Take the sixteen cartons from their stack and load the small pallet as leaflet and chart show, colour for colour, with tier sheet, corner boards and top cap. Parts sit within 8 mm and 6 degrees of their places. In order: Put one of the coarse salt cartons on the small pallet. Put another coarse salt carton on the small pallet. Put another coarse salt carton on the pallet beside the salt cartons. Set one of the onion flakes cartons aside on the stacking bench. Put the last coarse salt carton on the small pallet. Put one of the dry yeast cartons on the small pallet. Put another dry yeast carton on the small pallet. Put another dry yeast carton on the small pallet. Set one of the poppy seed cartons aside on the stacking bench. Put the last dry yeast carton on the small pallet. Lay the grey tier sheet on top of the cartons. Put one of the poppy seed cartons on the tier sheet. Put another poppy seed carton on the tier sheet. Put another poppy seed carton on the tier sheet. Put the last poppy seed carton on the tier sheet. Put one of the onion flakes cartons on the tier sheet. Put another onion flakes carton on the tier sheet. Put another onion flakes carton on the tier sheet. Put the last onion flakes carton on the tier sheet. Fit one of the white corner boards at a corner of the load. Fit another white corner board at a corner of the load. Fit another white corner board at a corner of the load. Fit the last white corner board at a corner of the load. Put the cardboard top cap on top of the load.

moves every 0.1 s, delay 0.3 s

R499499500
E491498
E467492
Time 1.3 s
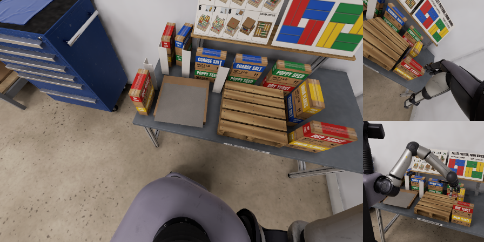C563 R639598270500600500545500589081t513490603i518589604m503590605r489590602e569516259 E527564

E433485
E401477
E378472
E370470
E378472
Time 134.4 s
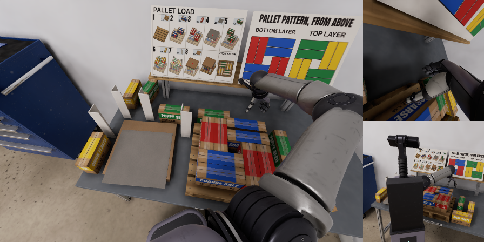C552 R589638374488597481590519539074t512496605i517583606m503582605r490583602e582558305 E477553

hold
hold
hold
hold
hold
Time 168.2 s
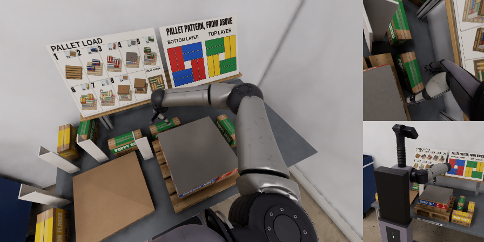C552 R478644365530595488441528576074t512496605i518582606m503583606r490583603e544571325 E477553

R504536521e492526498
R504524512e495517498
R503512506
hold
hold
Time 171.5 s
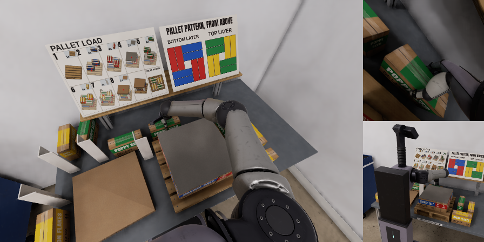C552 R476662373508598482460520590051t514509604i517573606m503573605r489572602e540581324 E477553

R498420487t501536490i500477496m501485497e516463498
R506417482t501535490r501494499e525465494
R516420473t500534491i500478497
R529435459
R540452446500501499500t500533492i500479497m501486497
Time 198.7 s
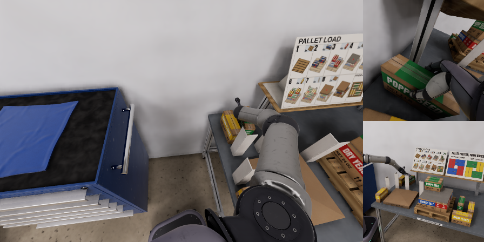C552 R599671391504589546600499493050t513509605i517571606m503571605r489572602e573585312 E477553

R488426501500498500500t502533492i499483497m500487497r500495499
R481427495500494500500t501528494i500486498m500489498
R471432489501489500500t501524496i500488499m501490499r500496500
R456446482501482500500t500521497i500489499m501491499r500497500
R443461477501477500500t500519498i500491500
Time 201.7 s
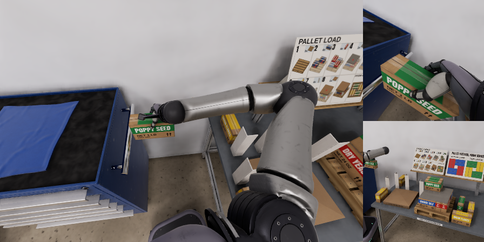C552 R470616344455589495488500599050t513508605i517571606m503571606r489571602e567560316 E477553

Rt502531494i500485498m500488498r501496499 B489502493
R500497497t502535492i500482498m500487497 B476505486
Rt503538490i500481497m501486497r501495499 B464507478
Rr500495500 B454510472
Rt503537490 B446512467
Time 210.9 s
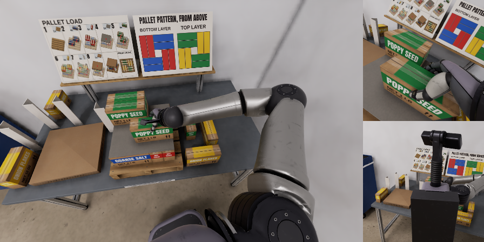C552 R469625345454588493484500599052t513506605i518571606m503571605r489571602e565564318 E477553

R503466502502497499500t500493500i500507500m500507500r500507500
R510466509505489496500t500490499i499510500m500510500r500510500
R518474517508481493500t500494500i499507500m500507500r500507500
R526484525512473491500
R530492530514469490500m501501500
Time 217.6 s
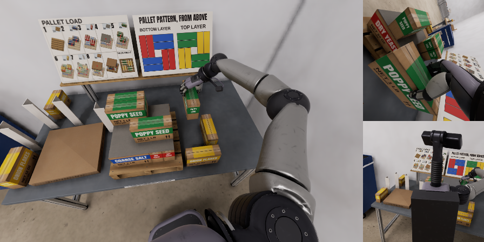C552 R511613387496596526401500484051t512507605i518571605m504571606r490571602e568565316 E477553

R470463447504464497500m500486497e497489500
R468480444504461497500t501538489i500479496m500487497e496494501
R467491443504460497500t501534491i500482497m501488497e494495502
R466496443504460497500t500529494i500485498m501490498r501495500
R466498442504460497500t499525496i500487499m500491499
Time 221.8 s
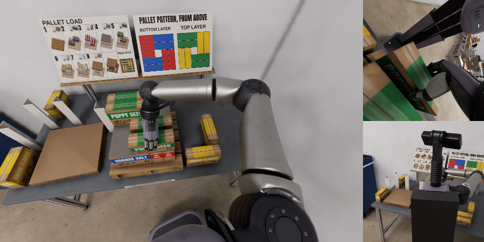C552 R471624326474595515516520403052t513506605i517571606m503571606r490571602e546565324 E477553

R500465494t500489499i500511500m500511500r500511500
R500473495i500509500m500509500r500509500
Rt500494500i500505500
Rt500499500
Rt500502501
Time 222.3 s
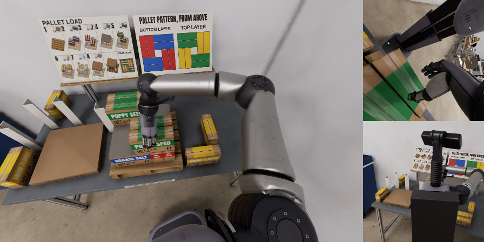C552 R471614325474595516515520403070t513498605i517581606m503580606r490580602e547560323 E477553

Rt500502500
hold
B499495501
B498483503
B497468505
B496460506
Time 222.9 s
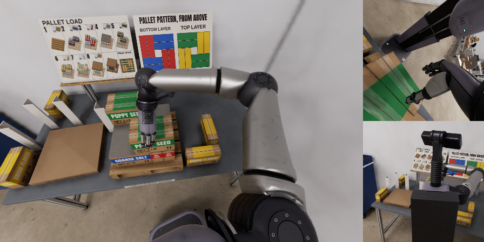C552 R471612325474595516515520403074t513496605i517583606m503583606r490583602e547559323 E477553

B496461505
B497473504
B499489502
hold
hold
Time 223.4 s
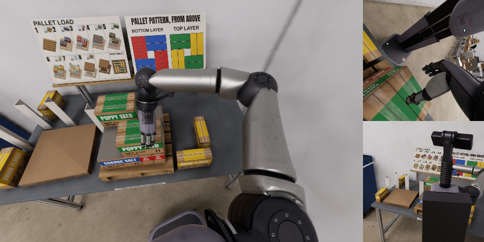C552 R471612325473595516515520403074t513496604i517583606m503583606r490583602e546559323 E477553

hold
hold
hold
hold
hold
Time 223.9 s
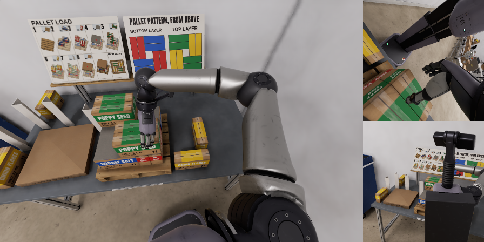C552 R471612325474595516515520403074t513496604i517583606m503583606r490583602e547559323 E477553

R499499499
hold
hold
hold
R512507500499501498500
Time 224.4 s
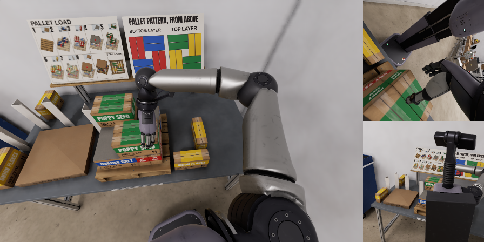C552 R471612325474595516515520403074t513496604i517583606m503583606r490583602e547559323 E477553

R526515501497501495500
R546526503495502491500
R560535505493502489500
R569543506492503487500
R570549506491503487500e535522490
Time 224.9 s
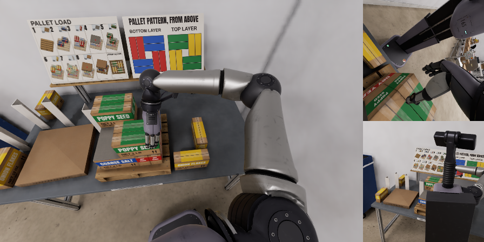C552 R478616325478597514515517403074t513496604i517583606m503583606r490583602e551560322 E477553

R564557505492503488500e528524491
R555564504493503489500e518528495
R541571502495502491500
R529572501497501494500
R517564500
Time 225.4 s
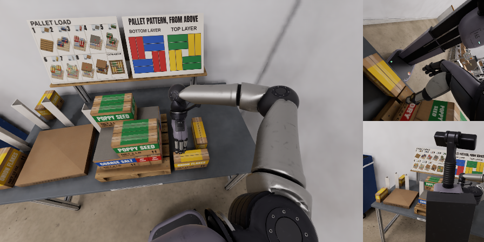C552 R505636328494600503513504401074t513496604i517583606m503583606r490583602e563569319 E477553

R508550499500500498500
R503531499
hold
hold
hold
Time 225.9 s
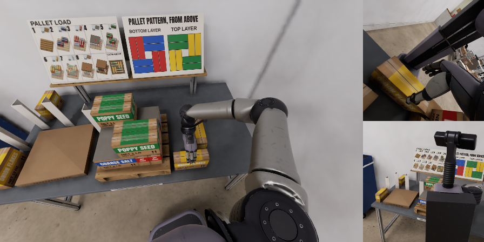C552 R513660328500600500512500401074t513496604i517583606m503583606r490583602e561578320 E477553

hold
R499510500
R499521501
R499528500
R499528500e490517501
R500519500500500500500
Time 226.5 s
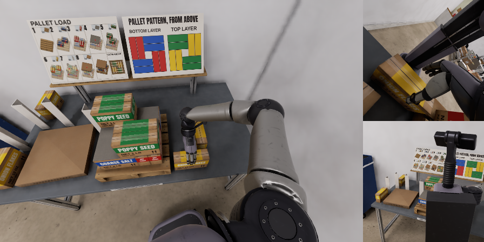C552 R513663328500600500512500401074t513496604i517583606m503583606r490583602e559580320 E477553

R500510499
hold
hold
hold
R499500501t500504500i500497500m500497500r500496500
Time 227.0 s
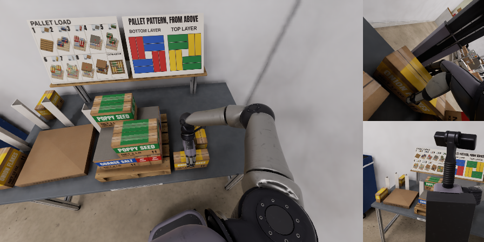C552 R513671329500600500512500401074t513496604i517583606m503583606r490583602e557584320 E477553

R498501502t500512500i500490500m500489500r500488500
Rt500512500i500490500m500489500r500488500
Rt500511500i500491500m500489500r500489500
Rt500504500i500504500m500501500r500501500
Rt500508500i500499500m500499499r500499500
Rt501524497i500490500m500495499r500497500
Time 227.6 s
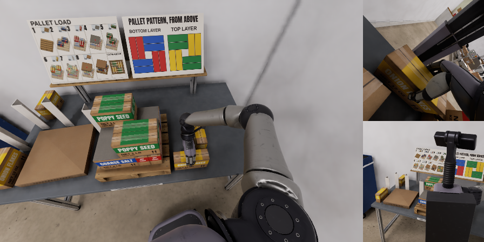C552 R512672329500600500512500401055t513506605i517574606m503573606r490573602e556584321 E477553

R500497499t503537491i500479498m500489498r500495500
R500485498t503539489i500479497m500487498r500494500
R500470499t503539488i500477496m500485497r500493500
R499448499
R500430499e524470494
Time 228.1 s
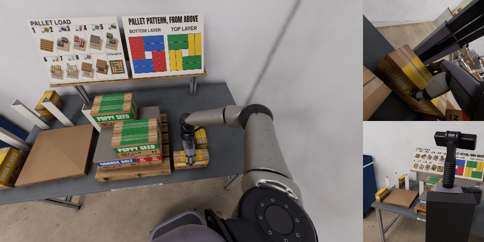C552 R512672329500600500512500401050t513510605i517573606m503573605r489573602e556584321 E477553

R500417499t501537489i500479497m501487498r501494499
R500411499t500532491i500482498m501489498r501495499
R500409499t499527494i500485499m501490499
R499409499500501500500t498524495i500488499m500492499r500496500
R498409500499502500500t498522496i500489499e512472491
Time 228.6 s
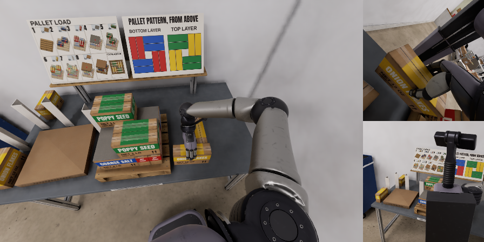C552 R512649329500600500512500401050t514510605i517572606m503572605r489571602e565572318 E477553

R494409502499504500500t498521496i500490499m500493499r500497500
R486413509498511501500t499524496i500488499m500492499
R477419517498518501500t500528494i500486499m500491499r501496500
R466435526497527502500t501534491i500482498m501489498r501495500
R458453532496533503500t501536490i499481498m501488498
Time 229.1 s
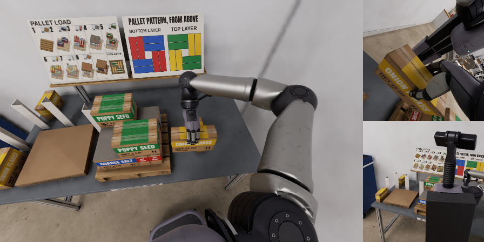C552 R511613330499600500509500400051t513509605i518572605m503572605r489572602e568560316 E477553

R453472536496537503500t502539488i499478497m500485497r500494499
R451486538496539504500
R451494539496540504500t501537489i500479497e471504511
R451498539496540504500t501534491i500481498m501487498
R451499538496540504500t500530493i500484498m501489498r500495500
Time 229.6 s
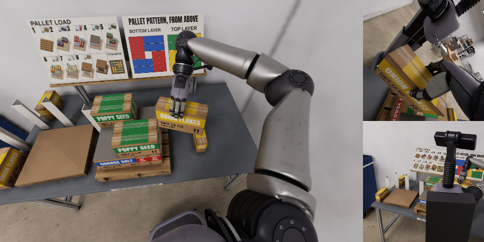C552 R497591341496600496469495405050t513509605i517572605m503572605r490572602e557553319 E477553

R451499538497540503500t500526495i500486499m501490499r500496500
R450499538497540503500t499523496i500488499m500491499
R451499538497540504500t499521496i500489499r501497500
R453500537497538504500
R456499534497536504500t500526495i500487499
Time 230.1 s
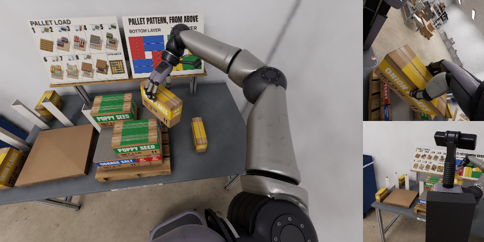C552 R477591357488599494424487436050t513509605i517572605m504572606r489572602e546555322 E477553

R463499528498530503500t502534492i500483498m501488498r500495500
R472499521499523502500t502538489i500481497m501487497
R483499513499514501500i499480497
Rt502537490
Rt502535491i499482498m500488498
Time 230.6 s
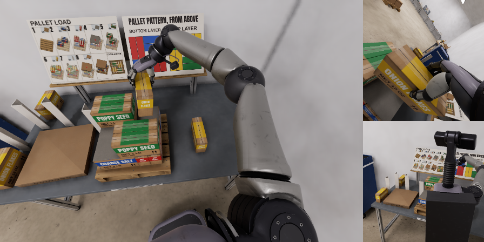C552 R460591371482598496404482479050t512508604i518571605m504571606r490572602e536555323 E477553

R499499499501501501500t502533492i500484498m500489498
Rt501529494i500486499m500490499r500496500
Rt501526495i500487499m500491499
Rt501524496i500489500r500497500
Ri500489499
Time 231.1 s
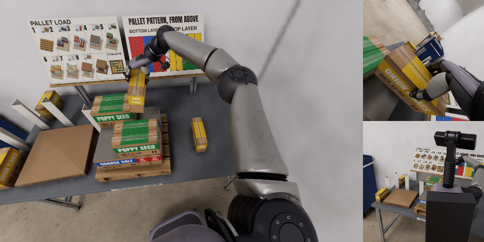C552 R457591374481598497403481488050t512509604i517571605m503571605r490571602e534555323 E477553

Ri500488499
Rt501530494i500485498m500489498r501496499
Rt502534492i500483498m500488498r501495499
R499498497t502536491i500482498
Rr500495500
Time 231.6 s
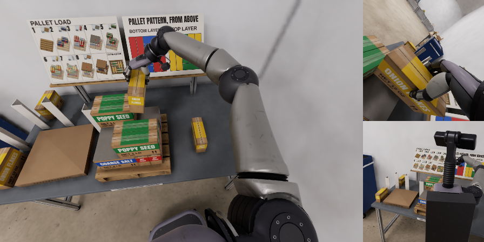C552 R457591374480598498403480488051t513508604i517571605m503571606r489572602e534555323 E477553

Rt502535491
Rt502534492i500483498
hold
Rt502532492i500484498m501489498r500496500
R500504498500500499500t501531493i499485498m501490498
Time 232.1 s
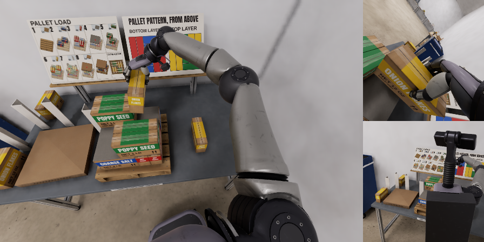C552 R457591373480598498403480488050t513508605i518571605m503571606r490571602e535555323 E477553

R500516497500499499500t501530493
R500532496500498499500t501529494i500486499
R500545496t501528494
R500553497i500487499
R500557497t501529494i500486499e502530504
R499553496t501530493i500485498
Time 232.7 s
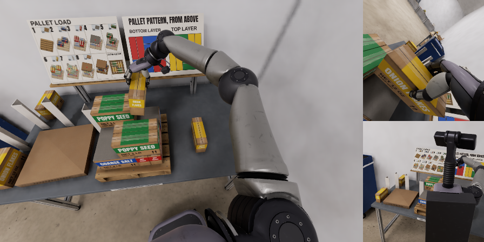C552 R457598373481598497403481487050t513508605i517571605m504571606r489571602e535559324 E477553

R496545494
R494533492
R493522491
R495512493
R497505495t501528494i499486499
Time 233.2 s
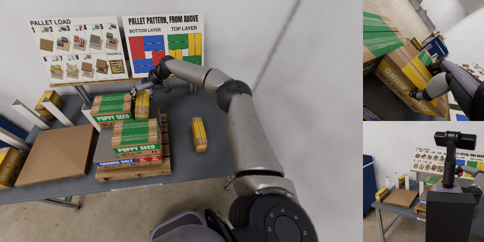C552 R456619372481598497403481486050t513508605i518571605m504571606r489571602e535569325 E477553

hold
Rt500527495i500487499m500491498
hold
hold
R500500499500499499500t500514499i500493500m500495500r500498500
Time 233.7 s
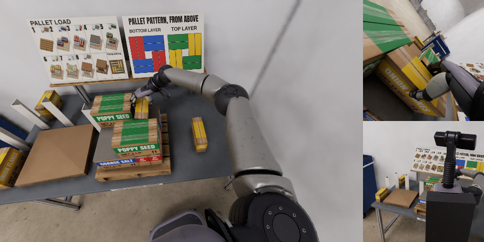C552 R455624370481598497403481486051t513508605i518571605m503571605r489571602e535570325 E477553

Rt500501500i499500500m500500501r500499500
R501501500t500499500i500502500m500502500r500502500
R502500500t500498500i500503500m500503500r500503500
R502495500t500497500i500503500m500503500r500504500
R503487500t500491500i500507500m500507500r500508500
R504476499t500489499i500512499m500512499r500510500
R507468498t500492499i500509499m500509499r500507500
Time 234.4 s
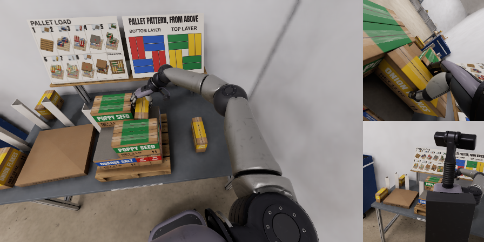C552 R455624371482598497403482486057t513506605i517575605m503575606r489574602e534570325 E477553

R515471494t500497500i500504500r500502500
R524480489501500499500i500500501m501500500
R536494483501500498500i500497500m500497500
R548505478501500497500i500496500
R560514472500500496500
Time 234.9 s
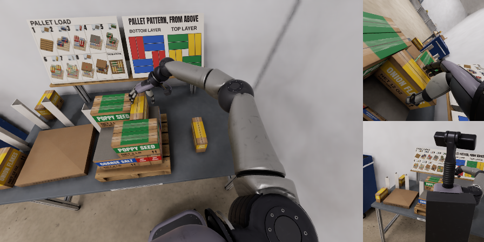C552 R458615370482598497403482486079t513495604i517587605m503586605r489583602e540564325 E477553

R569519470500500495500e567500478
R575522472500501495500e566506474
R578525479500501494500
R579527491500501493500
R578529504500500493500
